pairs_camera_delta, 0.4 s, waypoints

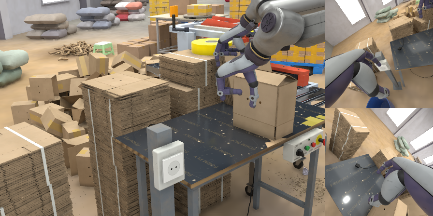R 253 -168 1339, 12 88 46, -86 -14 50, 46, tips 17 4 137, 27 97 139, 5 37 99, -11 30 88. L 200 -23 984, 12 86 50, 84 17 -51, 44, tips 17 -5 137, 26 -94 138, 6 -37 99, -11 -31 88. Camera 696, -4 -94 -34

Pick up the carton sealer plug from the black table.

R: position x=-80 y=+45 z=+36 rotation rx=+10.0 ry=+0.5 rz=-3.7 grip=-18 thumb thumb_x=+0 thumb_y=+7 thumb_z=+0 index index_x=-1 index_y=-8 index_z=+0 middle middle_x=+0 middle_y=+0 middle_z=-1 ring ring_x=+0 ring_y=+1 ring_z=+0 | L: position x=-18 y=+34 z=+31 rotation rx=+13.4 ry=+0.5 rz=-4.4 grip=-14 thumb thumb_x=+0 thumb_y=-6 thumb_z=+0 index index_x=+0 index_y=+7 index_z=+0 middle middle_x=+0 middle_y=+1 middle_z=+0 ring ring_x=+0 ring_y=+0 ring_z=+1
